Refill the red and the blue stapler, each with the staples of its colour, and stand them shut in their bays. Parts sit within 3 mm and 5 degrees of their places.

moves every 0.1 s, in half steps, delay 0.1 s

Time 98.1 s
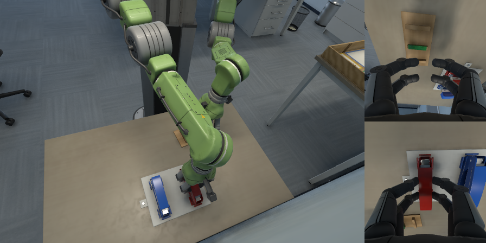C554 R527649303500600501407500463021t519482646i518519646m482519646r482482646e487569367 L533641352480597489550500414023t518519630i518481631m482481631r482520631e550597435

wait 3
Rt500517493i500474488m500475489r500525489
Rt500499500i500499500m500499500r500501500
Ri500501500m500501500r500499500
Rt500499500i500501500m500501500r500499500
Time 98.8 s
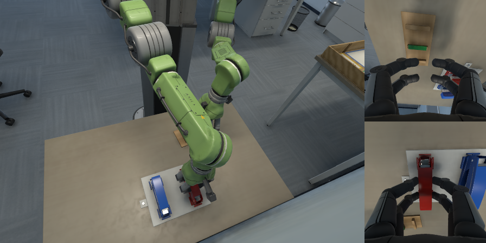C554 R527650303500600501407500463022t519481646i518520646m482519646r482481646e487570367 L533641352480597489550500414023t518519630i518481631m482481631r482520631e550597435

R498492502t500499500i500501500m500501500r500499500
R498480502t500498500i500502500m500502500r500499500
R498452502t500491500i500509500m500509500r500491500
R498430502t500486500i500514500m500514500r500485500
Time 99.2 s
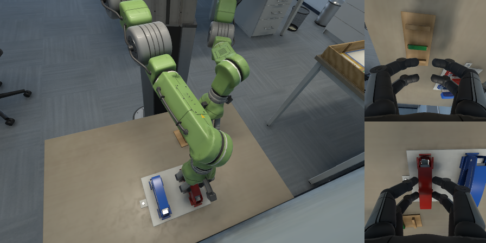C554 R527648303500600501407501463027t519479647i518522646m482522646r482479647e487570367 L533641352480597489550500414023t518519630i518481631m482481631r482520631e550597435

R500410502i500512500m500512500r500487500
R500406502i500507500
R500418502
R498440502r500499500
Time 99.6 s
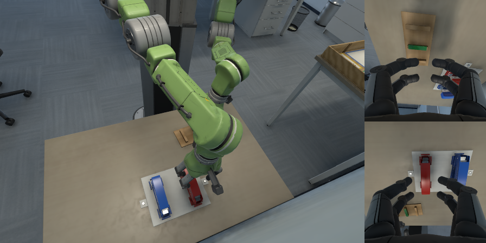C554 R527632303500600501407501463053t519465647i518535646m482535646r482465647e486565369 L533641352480597489550500414023t518519630i518481631m482481631r482520631e550597435

R498468504
hold
hold
hold
